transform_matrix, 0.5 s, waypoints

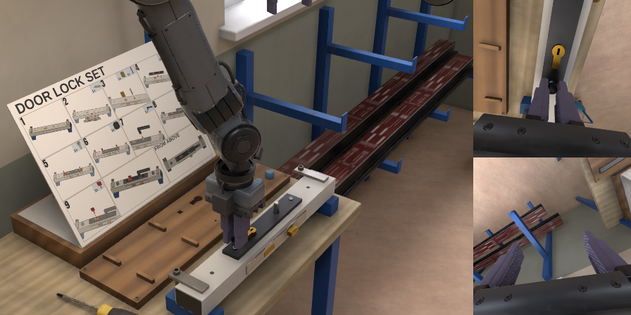R 547 -24 1226, 0 0 -100, 0 100 0, 94. L 123 412 991, 0 0 -100, -93 -36 0, 15. Base. Camera -653 919 1719, 71 -47 -52, -55 -83 0
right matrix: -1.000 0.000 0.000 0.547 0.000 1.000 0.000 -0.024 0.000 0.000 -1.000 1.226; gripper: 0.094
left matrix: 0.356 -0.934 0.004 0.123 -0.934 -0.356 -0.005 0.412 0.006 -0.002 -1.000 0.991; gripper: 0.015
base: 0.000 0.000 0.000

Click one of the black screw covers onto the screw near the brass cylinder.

left matrix: 0.356 -0.934 -0.004 0.124 -0.934 -0.356 0.000 0.412 -0.001 0.003 -1.000 0.981; gripper: 0.000
